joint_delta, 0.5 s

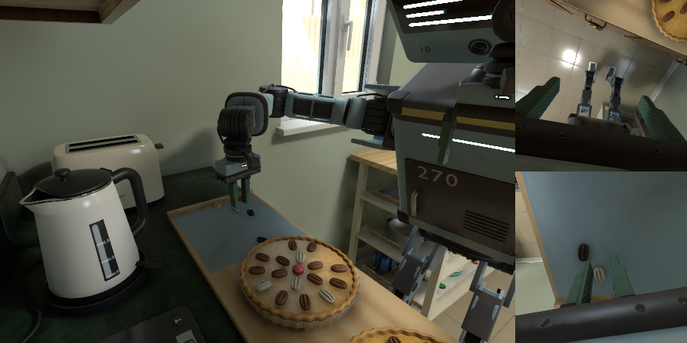R joints 129 64 -103 103 96 -89 -55, 488 -374 59, -1 -1 -100, 100 5 -1, 25. L joints 145 29 -81 115 -56 98 -88, 339 82 250, 0 0 -100, 0 -100 0, 110. Torso joints 421. Base. Camera 875 185 413, -58 -73 -37, -78 63 -1

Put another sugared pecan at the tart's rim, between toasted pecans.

R482548499497481510459500 L501500500500500501500500 B500500500
